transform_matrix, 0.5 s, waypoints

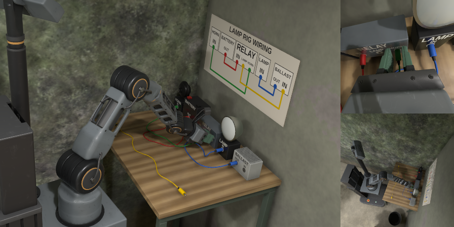R 653 75 49, 85 -12 -50, -14 -99 1, 24. Base. Camera -415 -1026 951, 54 69 -47, 81 -57 10
matrix: 0.500 -0.137 0.855 0.653 -0.062 -0.991 -0.122 0.075 0.864 0.008 -0.504 0.049; gripper: 0.024
base: 0.000 0.000 0.000

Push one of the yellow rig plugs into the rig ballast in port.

matrix: 0.485 -0.154 0.861 0.632 -0.079 -0.988 -0.133 0.076 0.871 -0.004 -0.491 0.067; gripper: 0.036
